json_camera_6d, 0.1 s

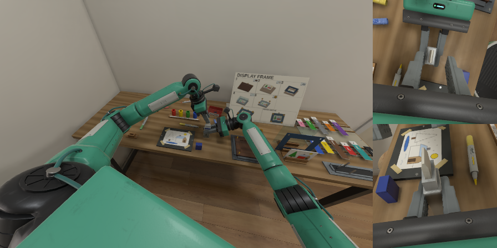R 111 37 726, -90 25 35, 9 -69 72, 18. L 110 -29 657, 43 67 60, -10 70 -71, 32. Base. Head 28 44. Camera 588, 0 -72 -70
{"right": {"position": [0.111, 0.037, 0.726], "rotation": [-0.423, -0.682, -0.596, 0.092, -0.687, 0.721], "gripper": 0.018}, "left": {"position": [0.110, -0.029, 0.657], "rotation": [0.895, -0.249, -0.369, -0.098, 0.698, -0.709], "gripper": 0.032}, "base": [0.000, 0.000, 0.000], "head": [0.490, 0.767]}

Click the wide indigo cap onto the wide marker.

{"right": {"position": [0.111, 0.037, 0.726], "rotation": [-0.424, -0.681, -0.597, 0.092, -0.688, 0.720], "gripper": 0.000}, "left": {"position": [0.082, -0.017, 0.624], "rotation": [0.906, -0.233, -0.353, -0.098, 0.695, -0.712], "gripper": 0.040}, "base": [0.000, 0.000, 0.000], "head": [0.489, 0.767]}
